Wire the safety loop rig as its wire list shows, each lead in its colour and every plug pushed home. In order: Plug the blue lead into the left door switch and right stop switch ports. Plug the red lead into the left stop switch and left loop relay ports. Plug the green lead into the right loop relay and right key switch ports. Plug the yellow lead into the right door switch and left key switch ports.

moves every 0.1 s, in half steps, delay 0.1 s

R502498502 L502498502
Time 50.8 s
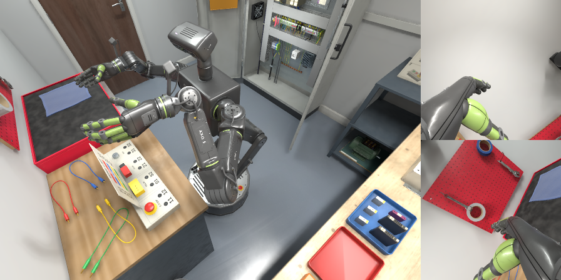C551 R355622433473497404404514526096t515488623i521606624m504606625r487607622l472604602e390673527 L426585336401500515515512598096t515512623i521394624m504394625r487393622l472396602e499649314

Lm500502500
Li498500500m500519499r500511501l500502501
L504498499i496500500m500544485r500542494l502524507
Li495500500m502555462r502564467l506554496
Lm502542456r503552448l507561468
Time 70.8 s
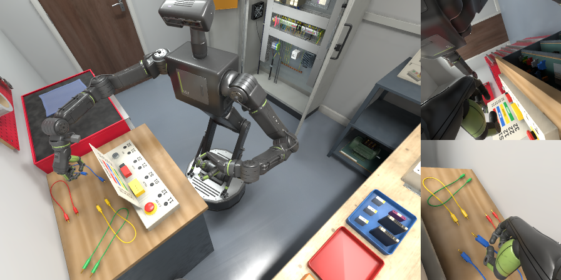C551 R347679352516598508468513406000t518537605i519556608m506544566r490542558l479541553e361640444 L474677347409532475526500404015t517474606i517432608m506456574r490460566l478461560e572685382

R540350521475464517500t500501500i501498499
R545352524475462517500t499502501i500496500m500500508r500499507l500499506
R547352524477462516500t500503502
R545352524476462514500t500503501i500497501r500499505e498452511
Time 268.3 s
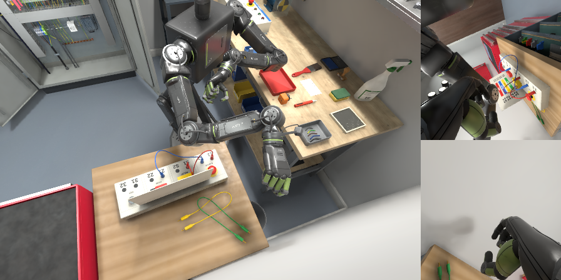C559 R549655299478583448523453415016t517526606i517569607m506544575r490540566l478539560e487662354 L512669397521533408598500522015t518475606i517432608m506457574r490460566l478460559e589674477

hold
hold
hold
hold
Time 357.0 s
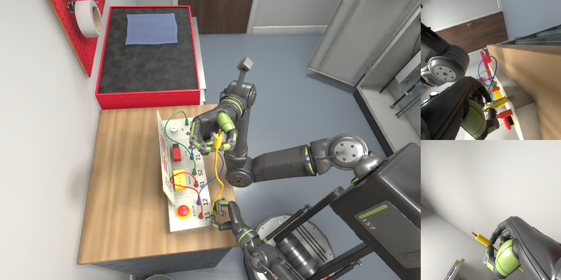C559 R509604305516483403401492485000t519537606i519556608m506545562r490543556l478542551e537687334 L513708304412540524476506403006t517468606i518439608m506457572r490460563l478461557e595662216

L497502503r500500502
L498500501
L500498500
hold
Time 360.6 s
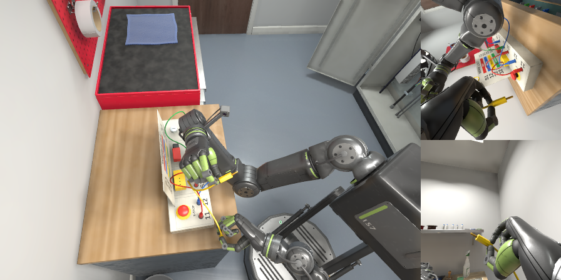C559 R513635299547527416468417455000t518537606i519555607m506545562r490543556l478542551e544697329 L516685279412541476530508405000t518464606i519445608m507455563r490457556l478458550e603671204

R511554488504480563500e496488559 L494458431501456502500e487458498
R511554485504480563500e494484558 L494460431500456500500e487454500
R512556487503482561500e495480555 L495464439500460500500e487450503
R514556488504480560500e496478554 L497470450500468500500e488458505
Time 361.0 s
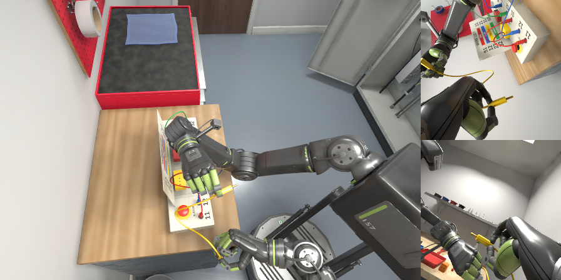C559 R514649297542551425515414451000t518537606i519555607m506545562r490543556l478542551e543695342 L514676263424540449559508420000t518464606i519445608m507455563r490457556l478458550e601663202

R514556488505480561500e495472552 L498478464500476500500e492476507
R512558487504480563500e496472551 L500486476500484500500e495490507
R515556487503480561500e499472551 L501490486501490502500
R515556487503480561500e502472551
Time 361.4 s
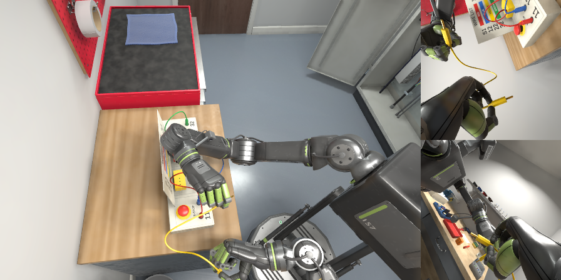C559 R516663295526568432558432454000t518537606i519555607m506545562r490543556l478542551e543689354 L514673255433541437571509430000t518464606i519445608m507455563r490457556l478458550e600657203

R515556490503480561500t501504499e505468554
R515558490504480560500e508470552
R515552490503482556500e509482535 L504498499
R512542490502486546500e509486529
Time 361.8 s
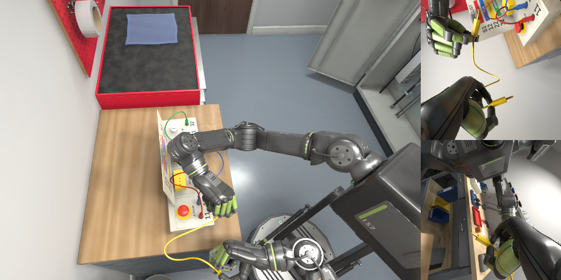C559 R517676293503577436587467464000t518537606i519555607m506545562r490543556l478542551e544683365 L514672255434541437572509431000t518464606i519445608m507455563r490457556l478458550e599657203

R509532492502490533500e508486525
R507520496501492523500e506492516
R506510498500496513500
hold
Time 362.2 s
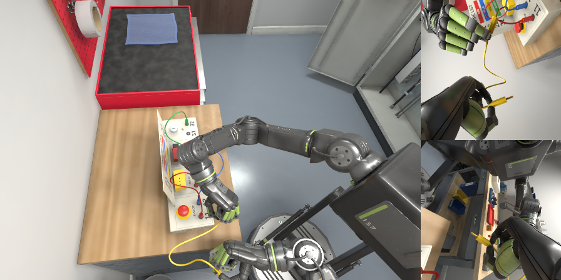C559 R518683292490577437595488470000t518537606i519555607m506545562r490543556l478542551e546681370 L514672255434541437572509431000t518464606i519445608m507455563r490457556l478458550e600657203

hold
R503496500
hold
hold
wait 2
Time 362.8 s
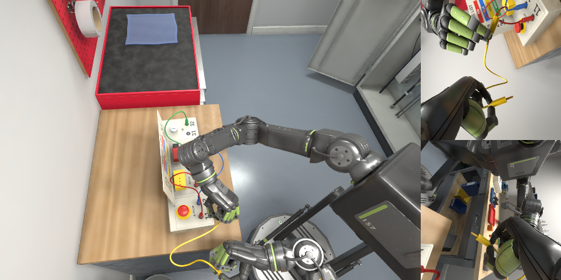C559 R518683292490577437595488470000t518537606i519555607m506545562r490543556l478542551e546681371 L514672255434541437572509431000t518464606i519445608m507455563r490457556l478458550e600657203

B499498499
B497492496
B493483491
B489474487
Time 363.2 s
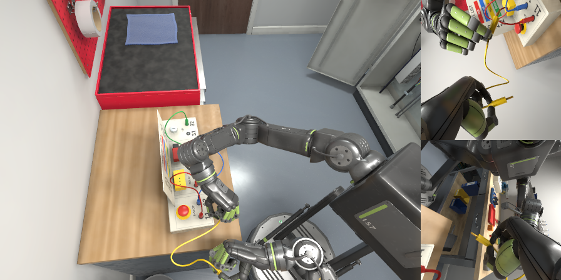C559 R518683293489577437595489470000t518537606i519555607m506545562r490543556l478542551e546681372 L514672256434541437571510431000t518464606i519445608m507455563r490457556l478458550e599657205

B486466483
B484459479
B481454476
B479450475
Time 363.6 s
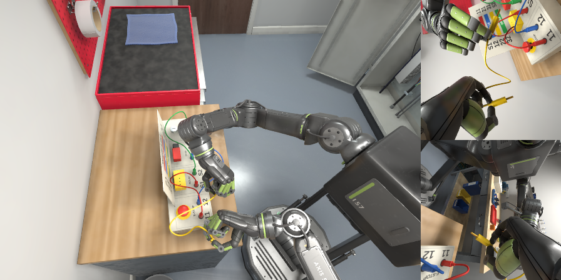C559 R515683315486577438593489465000t518537606i519555607m506545562r490543556l478542551e547681392 L509672278430540441568509427000t518464606i519445608m507455563r490457556l478458550e591657222

B478447473
B477446472
B477446472
B478447473
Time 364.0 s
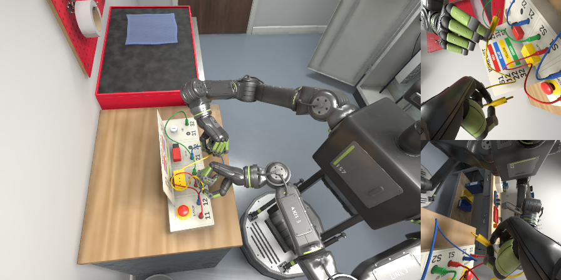C559 R512683349481577439590488458000t518537606i519555607m506545562r490543556l478542551e550681424 L503672313426541446562509422000t518464606i519445608m507455563r490457556l478458550e581657250

L505496496500500500500 B479449474
B480453476
B483458478
B486465481
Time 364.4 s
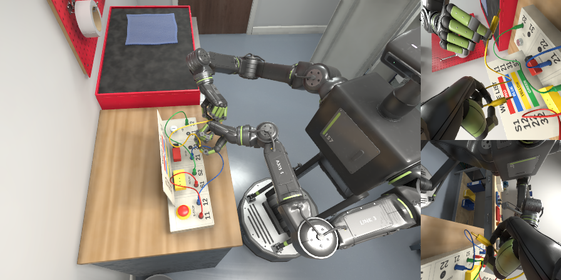C559 R512683383477577440586488451000t518537606i519555607m506545562r490543556l478542551e556681454 L500672348422541452555509417000t518464606i519445608m507455563r490457556l478458550e573657279

B489472486
B492480490
B495489494
hold
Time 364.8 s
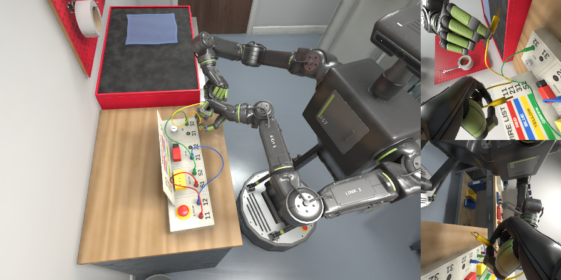C559 R513683403474577442584488447000t518537606i519555607m506545562r490543556l478542551e560681471 L499672368420540456552509415000t518464606i519445608m507455563r490457556l478458550e569657295

hold
Rt500505497 L503498497
hold
hold
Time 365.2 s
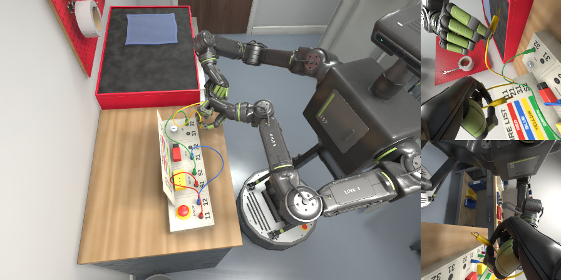C559 R513683403473577442584489447000t518537606i519555607m506545562r490543556l478542551e561681472 L500672368420541456551509415000t518464606i519445608m507455563r490457556l478458550e569657296

hold
hold
hold
hold
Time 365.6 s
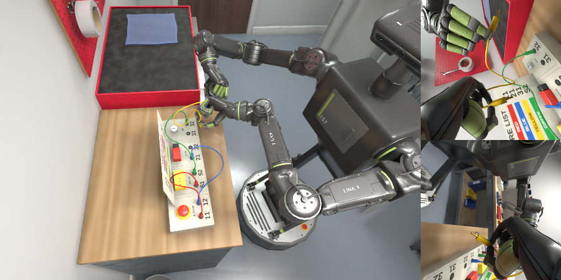C559 R513683404473577442584488447000t518537606i519555607m506545562r490543556l478542551e561681473 L500672370420540456551509414000t518464606i519445608m507455563r490457556l478458550e569657297

hold
hold
L498504501
L492512499
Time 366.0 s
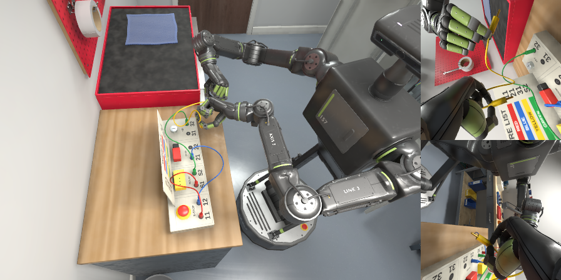C559 R513683404473577442584488447000t518537606i519555607m506545562r490543556l478542551e561681473 L500672369420541456551509414000t518464606i519445608m507455563r490457556l478458550e569657297

L485524497501500502500
L476536497
L468550496503502503500
L466562498
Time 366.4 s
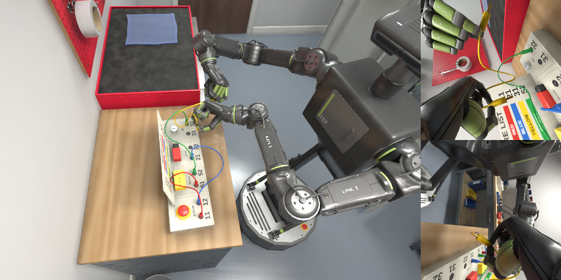C559 R513683404473577442584488447000t518537606i519555607m506545562r490543556l478542551e561681473 L496678369420540456551510415000t518464606i519445608m507455563r490457556l478458550e569660298

L472570498503502500500
L479570497e508536512
L486564496e506530513
L493550498
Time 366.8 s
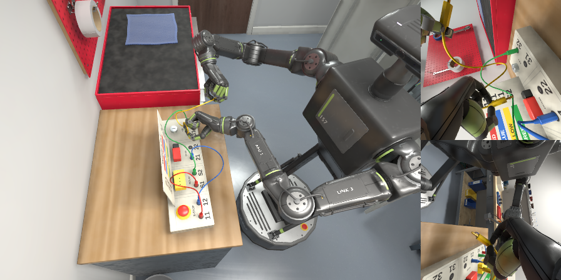C559 R513683404474577442584488447000t518537606i519555607m506545562r490543556l478542551e561681473 L489693369419541458550511414000t518464606i519445608m507455563r490457556l478458550e571668300

L499534498
L502520499e508524506
L503510497
hold
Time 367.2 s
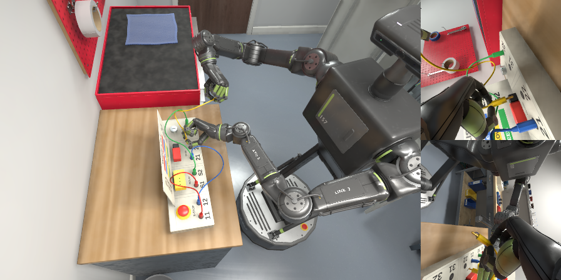C559 R513683404474577442584488447000t518537606i519555607m506545562r490543556l478542551e561681473 L487702369419541458550511414000t518464606i519445608m507455563r490457556l478458550e572674301

hold
hold
L506500498
L509502498
L510504496
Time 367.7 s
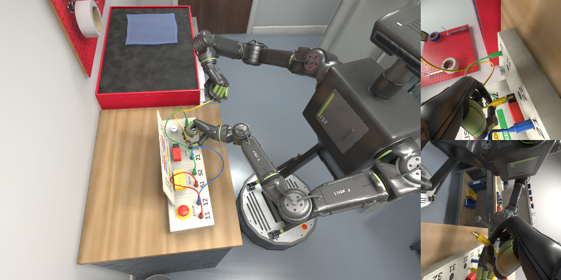C559 R513683404474577442584488447000t518537606i519555607m506545562r490543556l478542551e561681473 L488703369419541458550511414000t518464606i519445608m507455563r490457556l478458550e573674301

L509504498
L506506498
L504508499
L503508497
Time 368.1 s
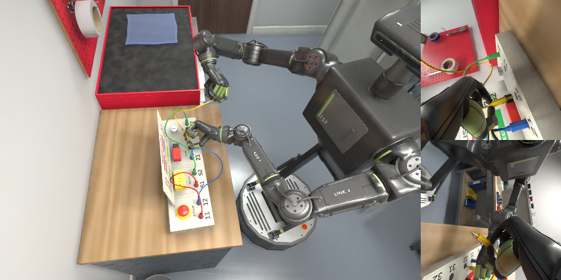C559 R513683404473577442584488447000t518537606i519555607m506545562r490543556l478542551e561681473 L489704369419541458550511414000t518464606i519445608m507455563r490457556l478458550e573676301

L504506499
L506504500
L510500502
L512500505
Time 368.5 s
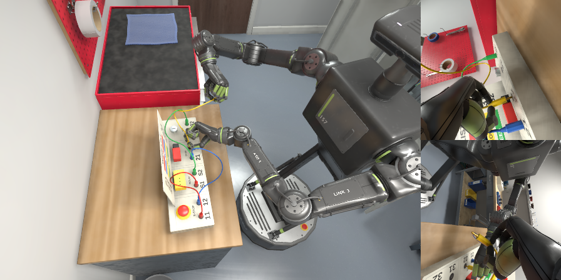C559 R513683404474577442584488447000t518537606i519555607m506545562r490543556l478542551e561681473 L489706369419541458550511414000t518464606i519445608m507455563r490457556l478458550e574677301

L512500505
L508502503
L504506499
hold
